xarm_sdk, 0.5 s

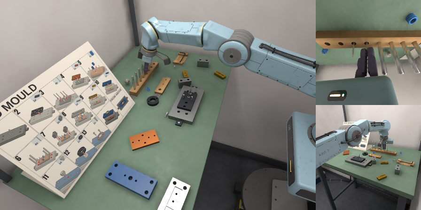R 828 -70 54, 25 6 -97, -26 97 0, 3. Camera 440 576 570, 33 -62 -71, -91 -41 -6
arm.set_servo_cartesian([827.9, -69.8, 54.0, -179.8, 15.0, -165.0])
arm.set_gripper_position(41)

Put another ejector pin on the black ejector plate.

arm.set_servo_cartesian([827.9, -69.1, 68.0, -179.8, 15.0, -164.9])
arm.set_gripper_position(0)
